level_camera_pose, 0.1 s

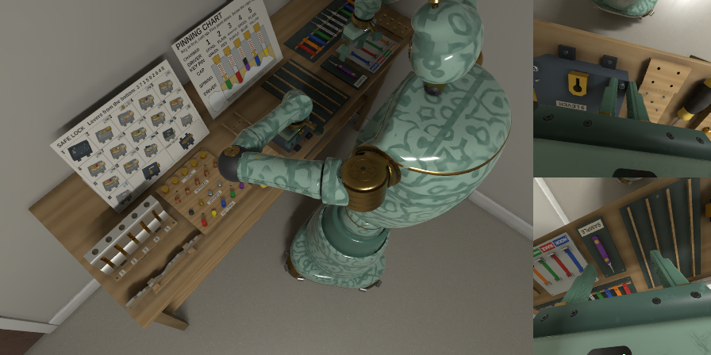R 338 903 960, 0 100 0, -75 0 -66, 83. L 124 1035 656, 1 100 0, -64 0 -76, 15. Base. Camera 1950, 4 89 45, 100 -4 0
R585726490500600500425500434083 L531759414501600500436500424015 B500500500

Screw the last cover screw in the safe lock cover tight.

L531759414501600500480500402015
